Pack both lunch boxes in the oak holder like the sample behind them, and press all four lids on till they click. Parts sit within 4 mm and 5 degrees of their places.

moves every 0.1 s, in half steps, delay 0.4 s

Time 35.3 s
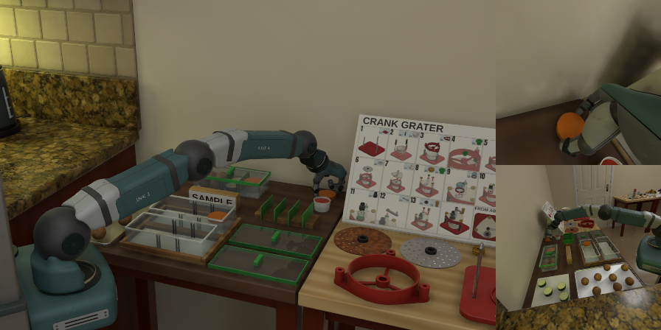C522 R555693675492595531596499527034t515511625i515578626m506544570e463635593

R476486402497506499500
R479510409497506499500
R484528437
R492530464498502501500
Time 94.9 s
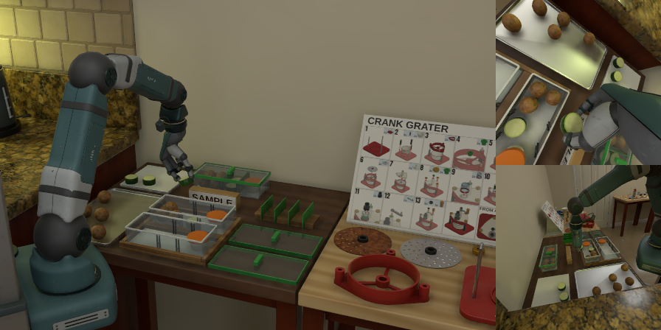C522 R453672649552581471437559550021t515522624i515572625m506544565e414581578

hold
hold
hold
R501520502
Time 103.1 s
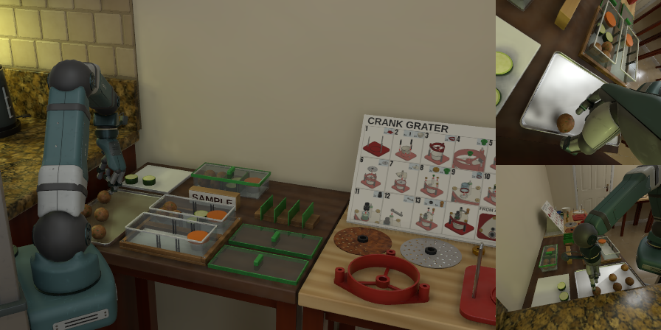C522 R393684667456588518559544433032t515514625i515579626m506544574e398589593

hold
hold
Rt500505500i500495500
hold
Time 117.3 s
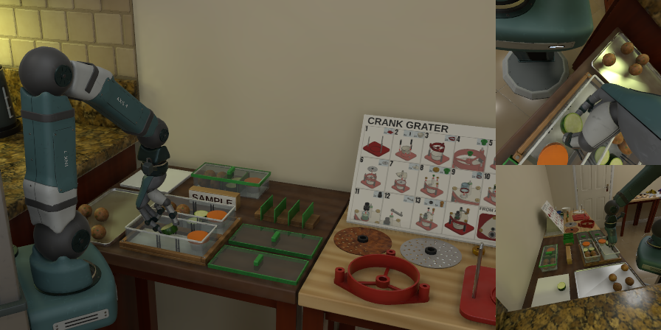C522 R445684599556580478426560530022t515522624i515572625m506545564e401572545

R500500500
hold
Rt501504499i501495499
Rt500501500i500498500
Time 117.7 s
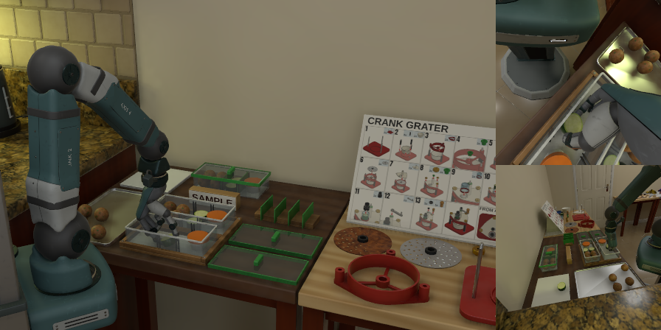C522 R445689598556580478426560530022t515521624i515572625m506545564e403572548

Rt500499500i500501500
Rt500497500i500504500
Rt500495500i500505500
Rt500494500i500506500m500499504
Rt500496500m500500506
Ri500506500m500500506
Ri500506500m500500506
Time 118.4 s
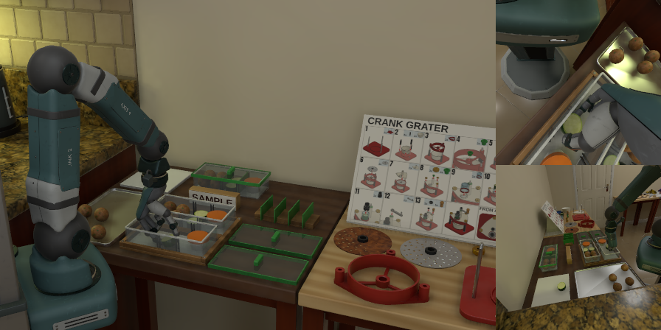C522 R445689598556580478426560530025t515519624i515574625m506545564e403572548

Ri500507500
R498498501
R494484502i500507501m500500501
R489466505500502500500
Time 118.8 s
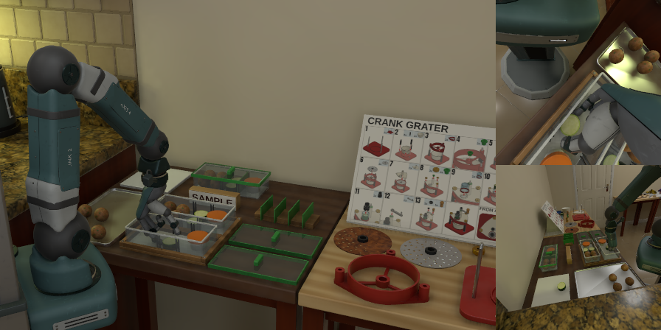C522 R445689598556580478426560530030t515515624i515576625m506544570e403572548

R485440506500506500500i499500500
R478426509502514499500i500497500
R458440518506536498500i500496500
R436466529508556499500
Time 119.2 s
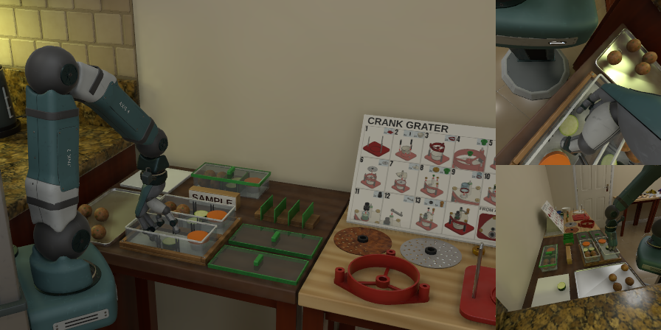C522 R444685599556580477426560530034t515515624i515583626m506544574e401572545

R425486534509566501500
R423494534512568502500
R423498533512568503500
R423500533511568506500
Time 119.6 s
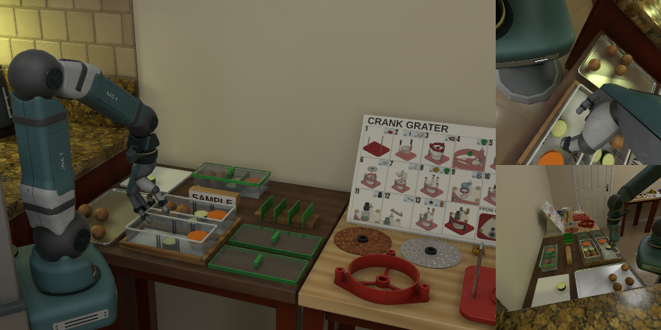C522 R437674601552580470433560545032t515514624i515580626m506544574e397572538

R423504533512568508500
R422508531513566510500
R426522529513562510500
R433536526511556511500
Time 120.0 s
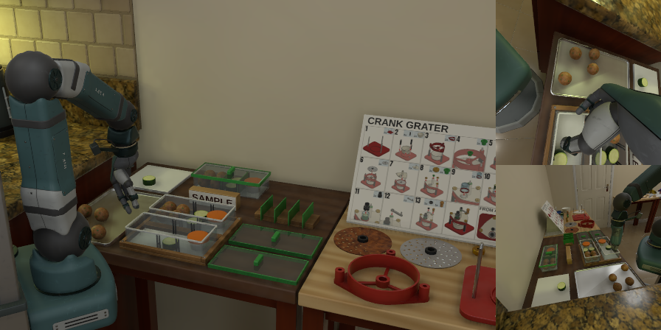C522 R420672607532584455462554575032t515514624i515579626m506544574e397572535

R453546518508540508500
R473544507504520505500
R487528501
hold
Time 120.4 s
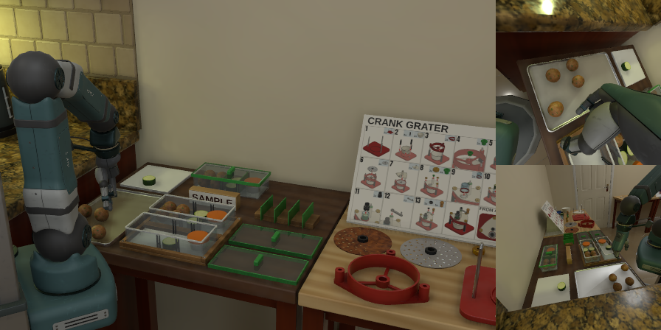C522 R403676614502589454501546589032t515514624i515579626m506544574e398572537

hold
R500500500500502500500
hold
hold
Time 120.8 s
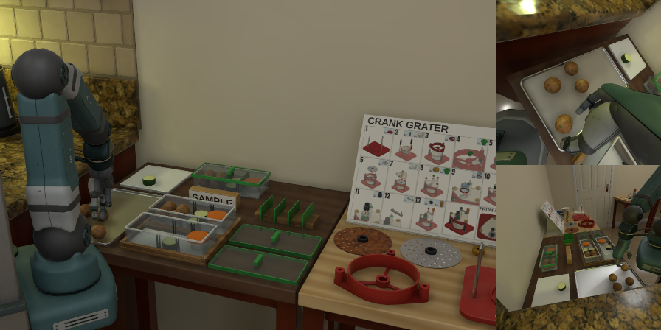C522 R399682616496590456508544589032t515514624i515579626m506544574e398571540

R498512496
R495524493
R495530493
R498530496
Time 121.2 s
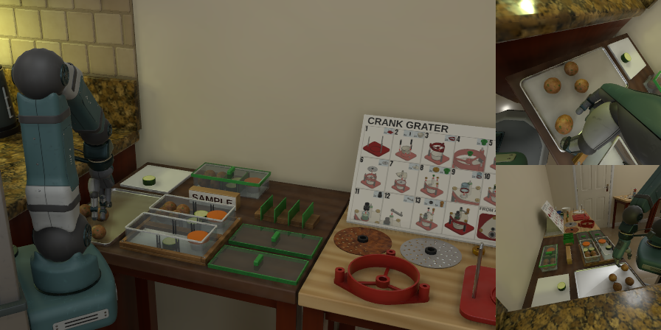C522 R399682616495590456509544589032t515514624i515579626m506544574e398571540

R499528498
R500522500
R500512500
R500504500
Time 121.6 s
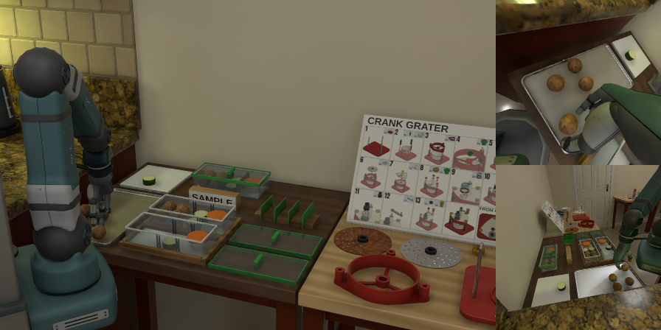C522 R399687615495590456508544589032t515514624i515579626m506544574e399571542

hold
hold
Rt500504500i500495500
hold
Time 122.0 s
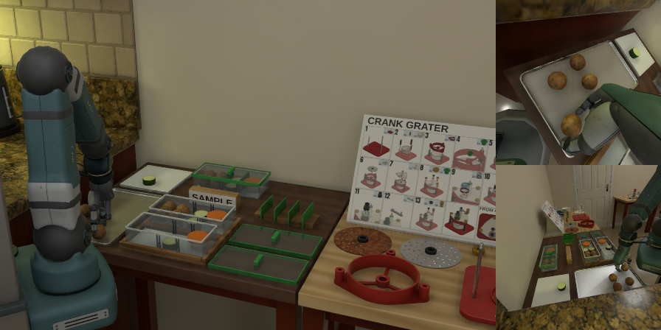C522 R399691615495590456508544589032t515514624i515579626m506544574e399572546

Rt500504500i500495500
Rt500504500i500494500
Rt500504500i500494500
Rt500504500i500494500
Rt500504500i500494500
Rt500503500i500496499
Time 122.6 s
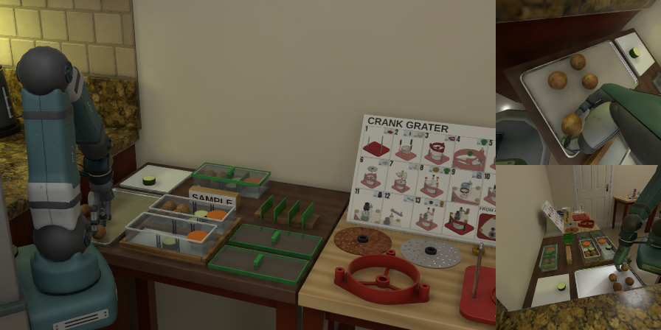C522 R399691614495590456508544589026t515518624i515574626m506544574e399572546

Rt500506499i501493498m500500497
Ri501494498
Rt501509498i501492498m500500497
Rm500500497
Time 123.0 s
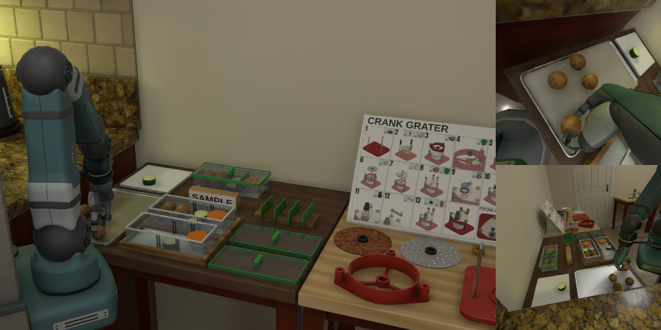C522 R399691614495590456508544589021t515520625i515569626m506544574e399572546

Rm500500497
Rt500507499m500500497
hold
Rm500500497
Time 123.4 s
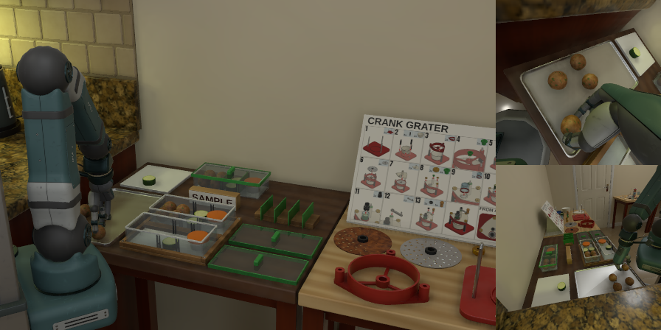C522 R399691614495590456508544589019t515522624i515567625m507544570e399572546

R500490500
R500472500
R502446499500502500500
R506424500501510502500
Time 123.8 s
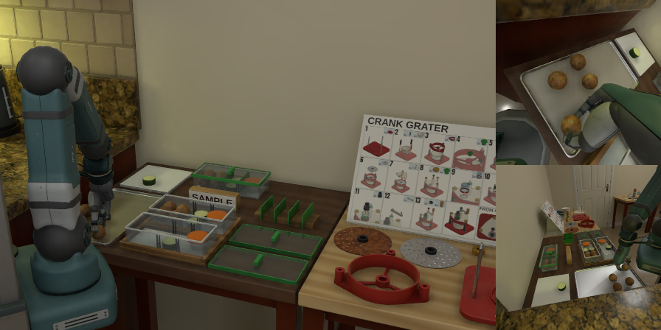C522 R399691614495590456508544589018t515522624i515567625m507544567e399572546

R515426500500528504500
R528446499497550508500
R536470498493566509500
R540484496493570509500
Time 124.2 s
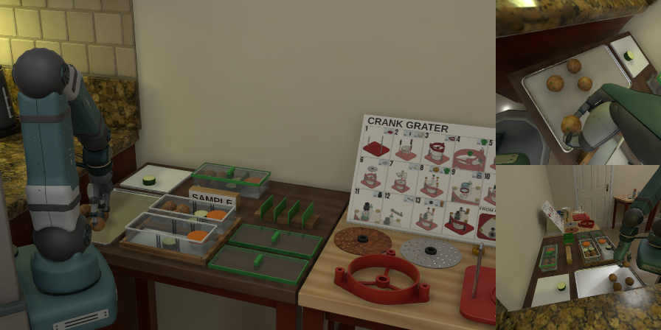C522 R399681614493590457511544589017t515523624i515566625m507544565e398572538

R539490494495570509500
R539492494497570508500
R538494493497572508500
R538498493497572508500
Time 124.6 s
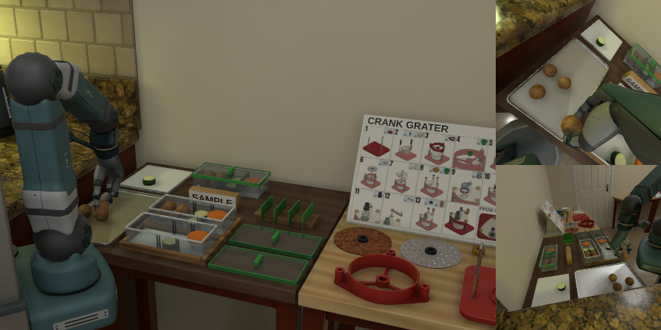C522 R404673614470587462544548576017t515523624i515566625m507544565e397572533

R538500493497570508500
R536500492497570508500
R534500492497570508500
R534500492498572505500
